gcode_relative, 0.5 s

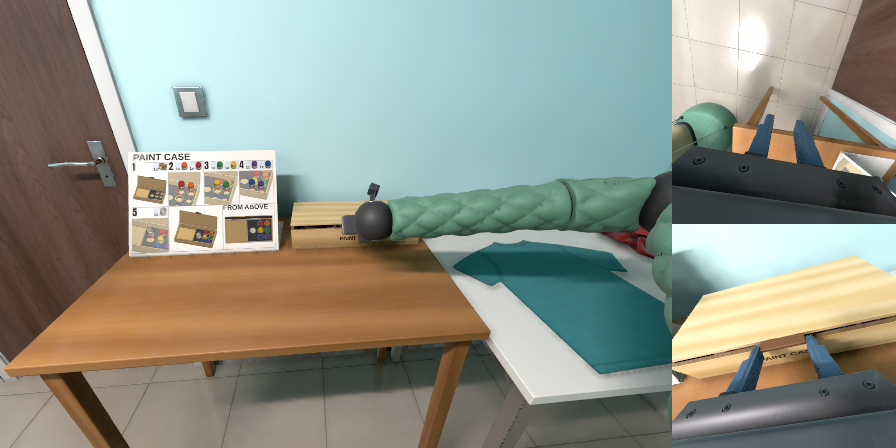R 810 -255 880, 85 -13 -51, -16 -99 0, 60. L 741 564 963, 0 1 -100, 98 -19 0, 29. Base. Camera 149 -21 1244, 86 -22 -45, -24 -97 0

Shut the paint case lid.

T1 G91 G1 X-0.3 Y-0.1 Z-7.5 A-0.2 B-0.5 C0.0 S56.6
